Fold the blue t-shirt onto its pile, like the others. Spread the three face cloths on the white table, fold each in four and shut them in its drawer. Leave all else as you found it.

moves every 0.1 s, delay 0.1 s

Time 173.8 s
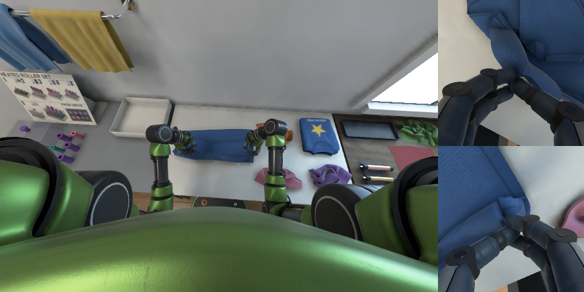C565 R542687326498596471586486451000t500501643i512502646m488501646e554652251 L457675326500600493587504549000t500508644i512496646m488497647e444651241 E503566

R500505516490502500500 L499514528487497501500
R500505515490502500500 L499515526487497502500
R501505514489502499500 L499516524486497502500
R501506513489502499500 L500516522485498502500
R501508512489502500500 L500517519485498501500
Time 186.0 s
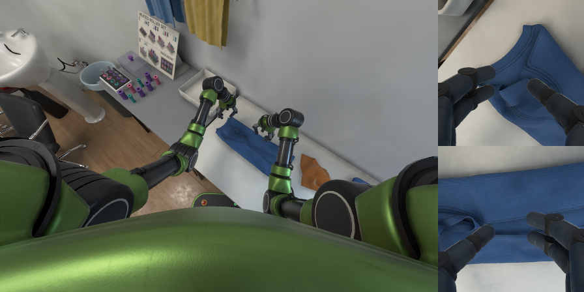C565 R557677349500600500579500438034t500474646i512524646m488525647e556651258 L509676381500600500600500500034t500526646i512475647m488475646e462636302 E503566

L509499500500502500500 B499498510
L508499499500502499500 B499498508
L507499498500502499500 B500499506
L506500498 B500499505
L504499499500501500500 B500499504
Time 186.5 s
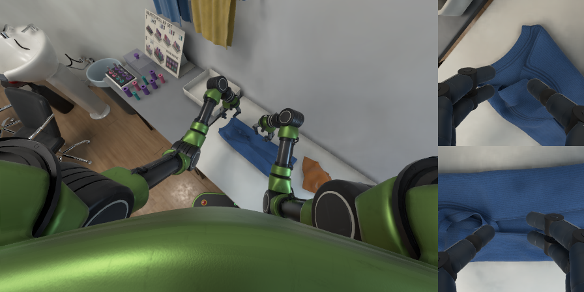C565 R556677349500600500579500438034t500474646i512524646m488525647e555651258 L514676381500600500600500496034t500526646i512475647m488475646e464635303 E503566

L503499500 B499499503
hold
hold
hold
hold
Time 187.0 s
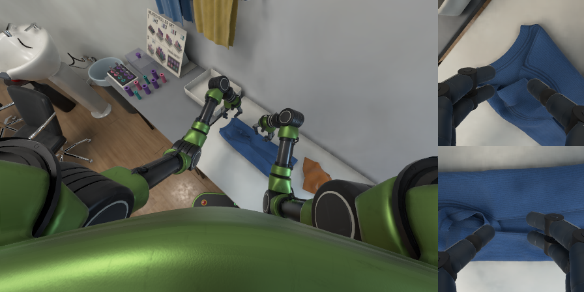C565 R556677349500600500579500438034t500474646i512524646m488525647e555651258 L515676381500600500600500495034t500526646i512475647m488475646e465634303 E503566

R498499503500498500500t500504500i500496500m500496500 L497500497500498500500t500495500i500504500m500503500
R496499508500496500500t500504499i500498499m500497499 L495500495500497499500m500504500
R494499514500493501500t500512497i500491498m500491498 L492501492500494499500t500499499i500501500m500500501
R491500519500490501500t500503499i500498499m500498499 L490501489501492499500t500494498i500504499m500504499
R489500525501487502500t500509497i500493498m500493498 L488503487501489498500t500499500i500501500m500502500
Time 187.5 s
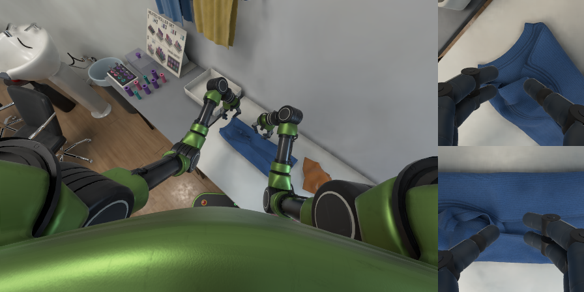C565 R555677352499600500582501443021t500481644i512519645m488519645e556651261 L514676379501600500600499501028t500523645i512478647m488477647e463636301 E503566

R487501529501484502500t500496502i500502502m500502502 L487504485501487498500t500496499i500503499m500503499
R486502531501483502500t500496502i500502502m500502502 L486505485501486497500t500493498i500506499m500506499
R484503531500482502500 L486506485501485498500t500501501i500500501m500500501
R483503530500482502500m500501500 L487507487500485498500i500498501m500499501
R482503528501482502500 L489507488500485497500
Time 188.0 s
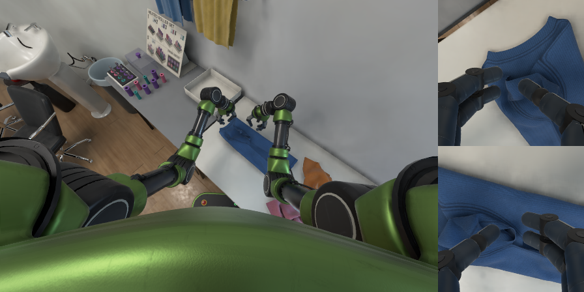C565 R549678366496600500594503466024t500479645i512520647m488520647e557647276 L508678373504600502598495522019t500518645i512482646m488481646e458642291 E503566

R481504526501483502500 L490508490501485497500
R480505524501483502500 L492509491501486498500t500501500
R479505522501483502500 L494509493501488498500
R478507521501482502500 L495509494501490499500
R478510520501483502500 L496511495500493499500
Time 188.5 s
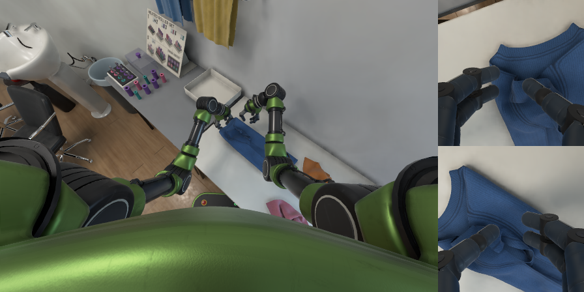C565 R540681378494600499600506493024t500479645i512520647m488520647e556641290 L505683370507600504590492542024t500521646i512480647m488480647e455646281 E503566

R478512519500483502500 L496512495500496499500
R478515518500483502500 L497514496500497499500
R478516517501484502500 L498514497501497499500
R480516515501486502500 L498513498501497499500
R484514512501488501500 L499511497
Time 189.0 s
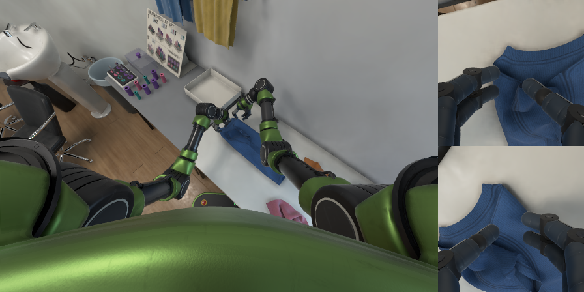C565 R530688386491600497598509519024t500479645i512520647m488520647e553633303 L503689368509600505587490548024t500521646i512480647m488480647e453648277 E503566

R488510509501490501500 L499509498500498500500
R491507506501493501500 L500506499
L500503499
R498501500
hold
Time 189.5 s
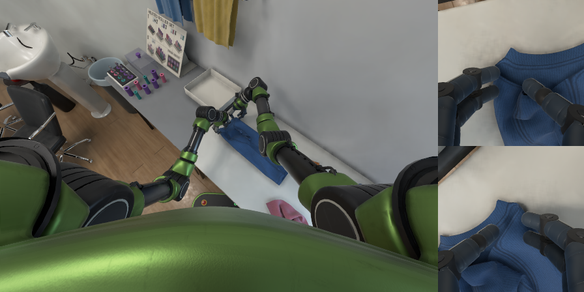C565 R526692390490599497595510531024t500479645i512520647m488520647e551626311 L503692368509600505586490550024t500521646i512480647m488480647e452648276 E503566

hold
hold
R500501499500500499500 L500501499
R500503499501500498500 L500503499499501501500
R500505499501501497500 L501505499499501502500
R500506498501501496500 L501507499498501503500
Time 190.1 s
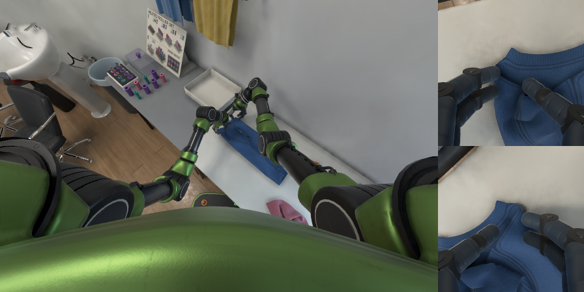C565 R526693390491600497595509531024t500479645i512520647m488520647e551626311 L503693368508600504586491550024t500521646i512480647m488480647e452648276 E503566

R500507498501501496500 L501508499498501503500
R500508498502501495500 L501508499498501504500
R500508499502502495500 L501508499498502504500
R499507499502502496500 L502507499
R500506498501501496500 L501506499499501503500
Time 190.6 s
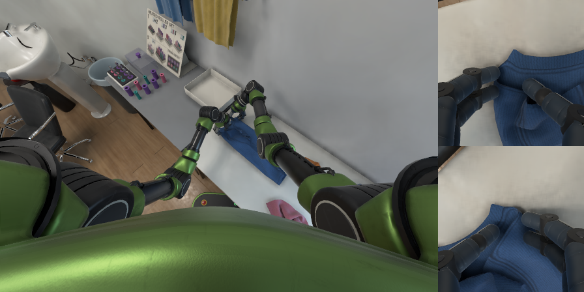C565 R526697390498600500596502529024t500479645i512520647m488520647e549627310 L504697368502600501588497548024t500521646i512480647m488480647e454648278 E503566

R500505498501501497500 L501505499
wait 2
Lt500501500
Rm500502501
R500502498 Lm500499500
Rt500504500i500495500m500498501 Lt500497501i500504500m500504500
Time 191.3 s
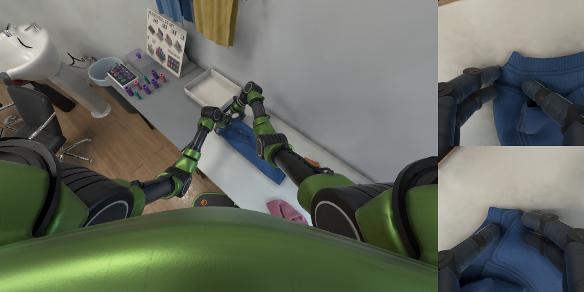C565 R526698390502600501596498528024t500479645i512520647m488519646e549628310 L504698368500600501588499548024t500521645i512480647m488480647e455647279 E503566

R498502498t500505500m500497501 L501502500t500496500i500505500m500505500
R497502498t500505500i500494500m500496501 L502503500t500496500i500505500
R496503497t500505500i500494500m500496501 L502503500t500495500i500505500m500505500
R496503497t500505500i500494500m500496500 L502502500499500501500i500505500m500505500
R496503497t500505500i500494500m500496500 L502502500t500496501i500505500
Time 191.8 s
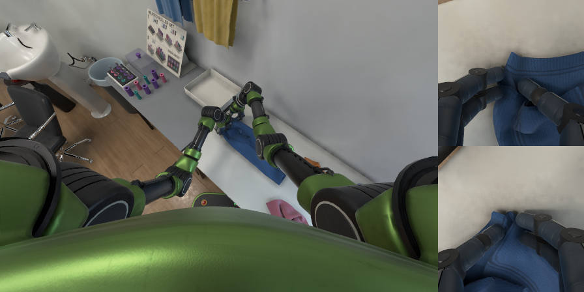C565 R525698390502600501596498528012t500485646i512513647m488515646e548628310 L505698369501600501588499548013t500515645i512486647m488486646e455647280 E503566

R496503497t500505500i500494500m500496501 L502503500t500496500i500506500m500505500
R496502497t500505500i500494500 L502503500t500496500i500506500m500505500
R496502497t500505500i500493499m500497501 L502503500t500496500i500506500m500505500
R496503497t500506500i500493499m500496501 L502503500t500496501i500506500m500505500
R497503497t500506499i500493499m500495500 L502503500t500496500i500507499m500506500
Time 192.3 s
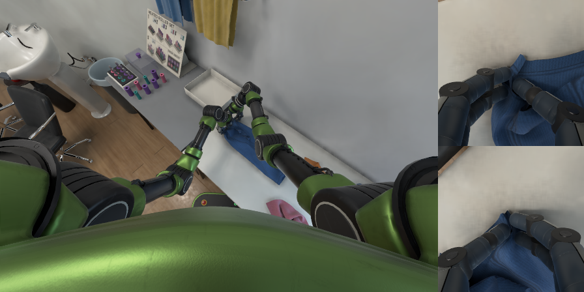C565 R524698390502600501596498528001t500491646i512507648m488510646e548628309 L506698369500600500588500548002t500510645i512492648m488491647e456646282 E503566

Rt500506498i500494498m500497499 L502503500t500501500i500508498m500507499
R498504497t500516492i500485493m500488495 Lt500494497i500508496m500507497
Rt500525485i500478488m500482491 Lt500483492i500515492m500513493
Rt500528483i500476487m500479490 Lt500475487i500521489m500519490
Lt500473485i500523488m500521489
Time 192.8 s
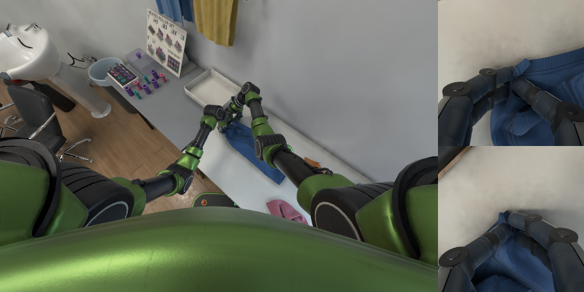C565 R523698390502600501596498528000t500492646i512506648m488509646e547628309 L507698370500600500588500548000t500510645i512494647m488493647e457646282 E503566

Rt500526484
hold
R500503498
hold
R500502498
R501500498501500502500 L500500498501501501500
R502496497502500505500 L501496497502501503500
R503493497503500507500 L503493496504501505500
R505489496505500508500 L504489496505500507500
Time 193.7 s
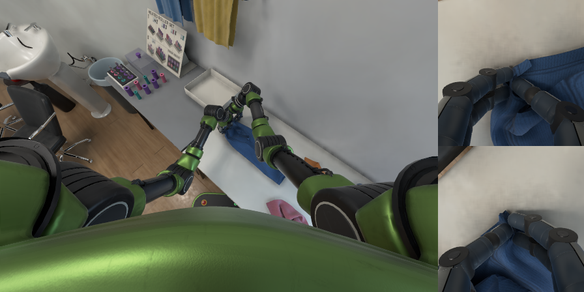C565 R523698389500600502596500528000t500493646i512505648m488508646e548629307 L507698369499600501588501547000t500509645i512494647m488493647e457646281 E503566

R507486494507501509500 L505485495507500508500
R507482493508501510500 L507482494509501510500
R509480492509502511500 L508479493510502511500
R510477492510502512500 L509477493510502513500
R511476491511502513500 L510476493510502513500
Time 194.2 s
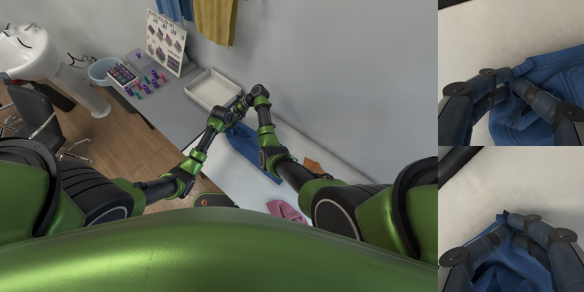C565 R526691387485598512596511527000t500493645i512505648m488506645e552636298 L509691367485598513588507546000t500509645i512494647m488493647e459647278 E503566

R511475491510502512500 L511475493510502512500
R512475491509502511500 L510475492509502510500
R512474491508502509500 L510474492509502509500
R512474490508503508500 L510474492508503509500
R513474490507503508500 L511474492507503508500
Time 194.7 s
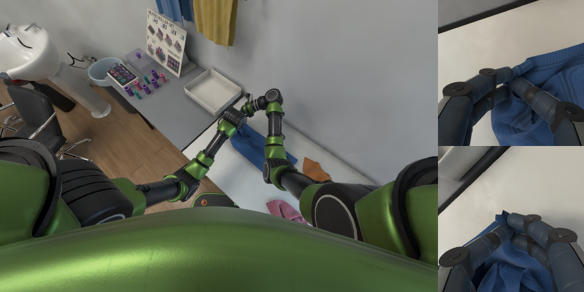C565 R531680384469591528593524527000t500494645i512505648m488506645e557643287 L513680365469591528588516545000t500509645i512494647m488493647e462647276 E503566

R513474490507503508500 L511473492507503508500
R513474490507503507500 L511473493507503507500
R514473490507503507500 L511473492507503507500
R514473489507504506500t500525485 L511473492507504507500
R514473489507504506500 L512473491507504506500
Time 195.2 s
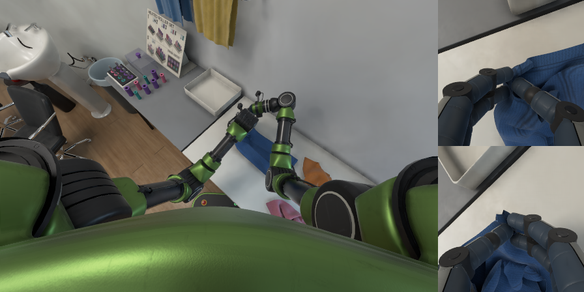C565 R537668380460583540591532525000t500494645i512505648m488506645e559646279 L519668362460583539588522543000t500509645i512494647m488493647e467646275 E503566

R514473488507504506500 L512473492507504506500
R514472488506504505500 L512473492506504505500
R515473488506504505500 L512472492506504504500
R516472489506504504500 L512472491506504504500
R515472488506505503500 L512472491505505504500
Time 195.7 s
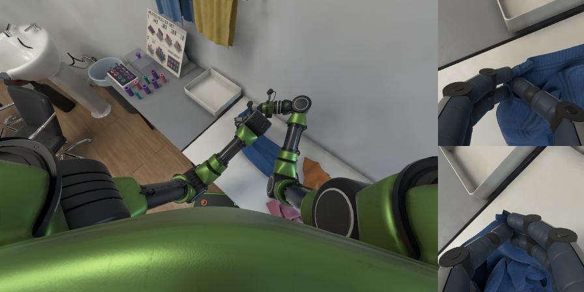C565 R544655376456574551590537523000t500494645i512505648m488505645e561648273 L524655359456574550588525540000t500509645i512494647m488493647e471645275 E503566

R515472488505505502500 L513471492505505503500
R515472488504505502500 L512471492504505502500
R514474488503504502500 L511474492504504501500
R513476489503504501500 L510477493503504501500
R511480491502504500500 L509480494502504500500
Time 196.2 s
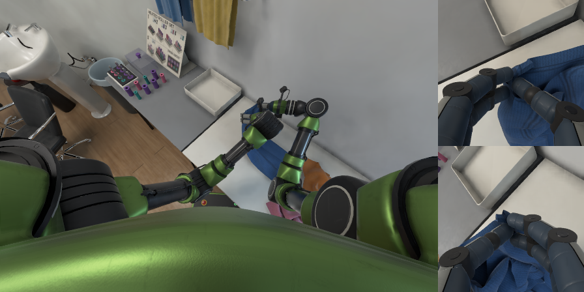C565 R551642371457569559590539519000t500494645i512505647m488505645e562649269 L530642356457568559590526535000t500509645i512494647m488493647e476643275 E503566

R509483492501503500500 L507483495501503500500
R506487494501502500500 L505487496501502500500i500522488
R504490495501502500500 L504490497501502500500
R502494497
L500497498
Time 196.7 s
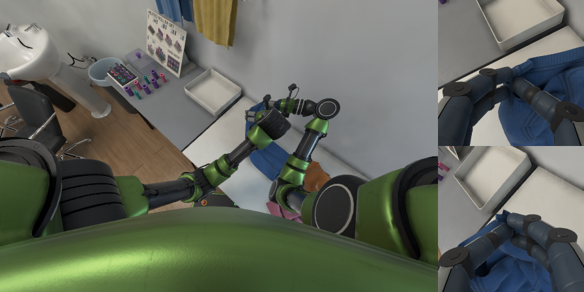C565 R555635368460567563591539516000t500494645i512505647m488505645e563649268 L534635354460567563591526531000t500509645i512494647m488493647e479642275 E503566

hold
hold
hold
hold
hold
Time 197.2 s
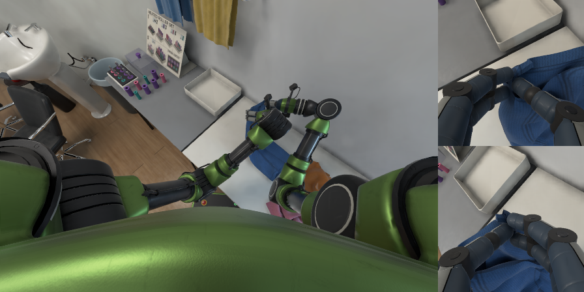C565 R556635368460567563591539515000t500494645i512505647m488505645e563649268 L534635354460567563592525531000t500509645i512494647m488493647e480641275 E503566

R498499498 L498499499
hold
hold
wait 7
R499497499 L498498500
R498495500500501500500 L498495501500501500500
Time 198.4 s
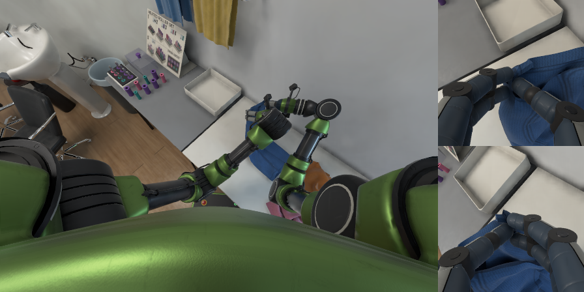C565 R555635367460567563591539515000t500494645i512505647m488505645e563649268 L534635354460567563592525531000t500509645i512494647m488493647e479641275 E503566

R498491500501502500500 L497492502501502500500
R498489501501503500500 L497489502501503500500
R498486501502503500500 L496486503501503500500
R498483501502504501500 L496483504502504500500
R498481501502505501500 L495480506502504501500
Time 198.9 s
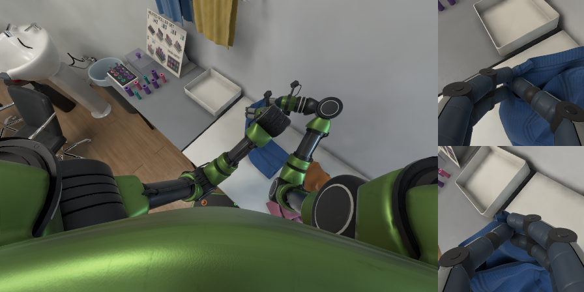C565 R555630368462566565591539513000t500494645i512505647m488505645e563649269 L533631355462566565593525528000t500509645i512494647m488493647e480641276 E503566

R497478502502505501500 L495478507503505501500
R497476502503506501500 L495476507503505501500
R497475502503506500500 L495475507503506500500
R497474503503506500500 L494474508503506500500
R496473503503506500500 L494474508502506500500
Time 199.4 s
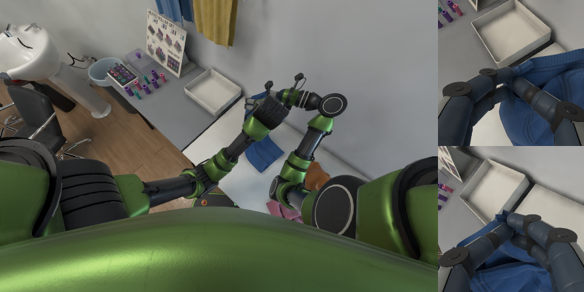C565 R555620370468563571591540506000t500494645i512505647m488505645e563648270 L532620359468563571594525521000t500509645i512494647m488493647e481640279 E503566

R496474503503506501500 L494474508503506501500
R497474502503506501500 L495474508503506500500
R497474502503506501500 L495474508503506500500
R496473502503506500500 L495474508503506500500
R496474502503506500500 L495474508503506500500
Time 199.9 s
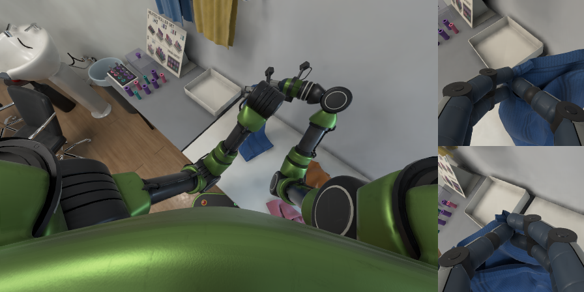C565 R554609371474560576591541499000t500494645i512505647m488505645e564647275 L530609363474560576596525513000t500509645i512494647m488493647e483637283 E503566

R496474502503506500500 L494474508503506500500
R496474502503507500500 L494474508502506500500
R496474502503507500500 L494474508503506500500
R496473502504506500500 L495474508503506500500
R496474502503506500500 L495474508503506500500
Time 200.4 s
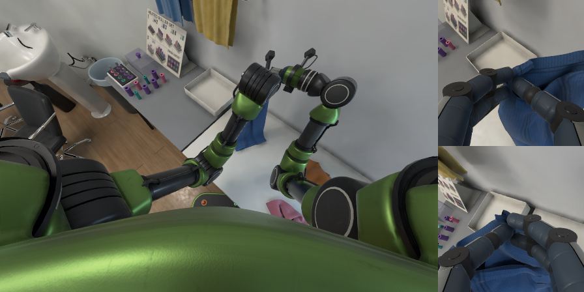C565 R553597373482556581591541491000t500494645i512505647m488505645e564645281 L528597368482556581597525505000t500509645i512494647m488493647e485633289 E503566

R496474502503506500500 L495474508503506500500
R496474503503506500500 L495474508503506499500
R496474503503506500500 L495474508503506499500
R495474502503506499500 L494474508502506499500
R495474502503507499500 L495474508502506499500
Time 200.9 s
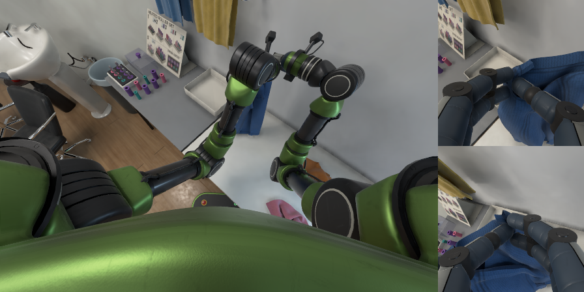C565 R552585375490553584590542485000t500494645i512505647m488505645e564642288 L526586372490553585597524497000t500509645i512494647m488493647e487629296 E503566

R495474502503507499500 L495474508503506499500
R496475502503506500500 L495475508503506499500
R496476502503506500500 L495476508503506500500
R496478501503505500500 L496478507502505500500
R496480501502505499500 L496481506502505499500
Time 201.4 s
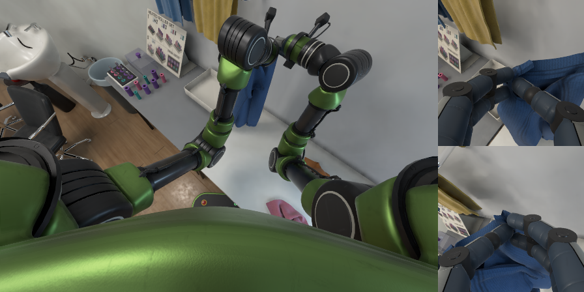C565 R551574376499549587588542478000t500494645i512505647m488505645e562637297 L525574376498549587597524488000t500509645i512494647m488493647e488623303 E503566

R497483501502504499500 L497484504502504499500
R497486500501503499500 L497487503502503499500
R497489500501502500500 L497489502501502500500
R498492499501502500500 L498492501501502500500
R498495499 L499495500
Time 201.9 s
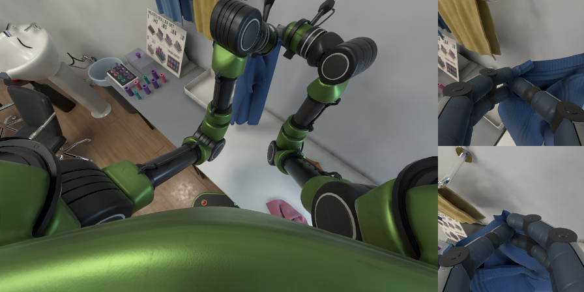C565 R550568377504547588587542474000t500494645i512505647m488505645e561633303 L524568378503547588596523484000t500509645i512494647m488493647e488619308 E503566

hold
hold
hold
hold
L498499499
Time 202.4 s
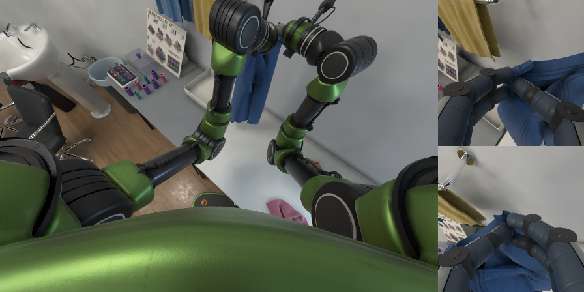C565 R550567377504547588587542474000t500494645i512505647m488505645e560632304 L524567379504547588596523483000t500509645i512494647m488493647e487618309 E503566

hold
hold
hold
hold
hold
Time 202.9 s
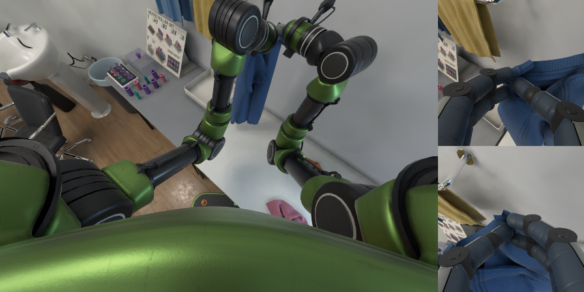C565 R550567377504547588587542474000t500494645i512505647m488505645e560632304 L524567379504547588596523483000t500509645i512494647m488493647e487618309 E503566

hold
hold
hold
hold
hold
B497496495
